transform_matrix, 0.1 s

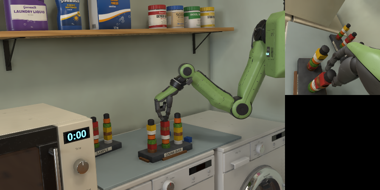R 531 -138 179, 0 0 -100, 100 6 0, 2, tips 0 34 125, 28 58 125, 6 44 69, -10 42 62. Base. Camera 587 1205 508, 3 -99 -17, -100 -2 -5
matrix: -0.064 0.998 -0.002 0.531 0.998 0.064 0.000 -0.138 0.001 -0.002 -1.000 0.179; gripper: 0.002; thumb: 0.000 0.034 0.125; index: 0.028 0.058 0.125; middle: 0.006 0.044 0.069; ring: -0.010 0.042 0.062
base: 0.000 0.000 0.000

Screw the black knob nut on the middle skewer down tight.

matrix: -0.062 0.998 -0.003 0.531 0.998 0.062 0.000 -0.138 0.000 -0.003 -1.000 0.179; gripper: 0.000; thumb: 0.017 0.046 0.122; index: 0.021 0.047 0.119; middle: 0.006 0.044 0.070
